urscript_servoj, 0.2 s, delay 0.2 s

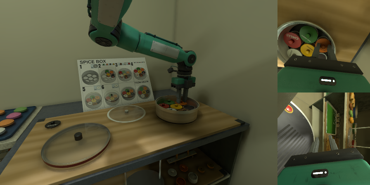R joints -4 5 -93 40 -139 -27 67, 51 96 519, 22 81 -55, 29 48 83, 34. L joints 62 42 -88 91 68 -74 92, 582 243 883, 1 1 -100, 66 -75 0, 26. Torso joints 785. Base. Camera -72 239 1127, 89 32 -31, 34 -94 -2
servoj([-0.0718, 0.0954, -1.6231, 0.7067, -2.4298, -0.4761, 1.1777]) # right
rq_move(175) # right
servoj([1.0903, 0.7370, -1.5430, 1.5804, 1.1930, -1.2874, 1.6128]) # left
rq_move(194) # left
set_torso([0.785])
set_base([0.000, 0.000, 0.0000])

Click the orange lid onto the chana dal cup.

servoj([-0.0743, 0.0969, -1.6197, 0.7102, -2.4294, -0.4749, 1.1718]) # right
servoj([1.1272, 0.8358, -1.5078, 1.7120, 1.2221, -1.3549, 1.6249]) # left
rq_move(191) # left
set_base([0.000, 0.000, 0.0002])
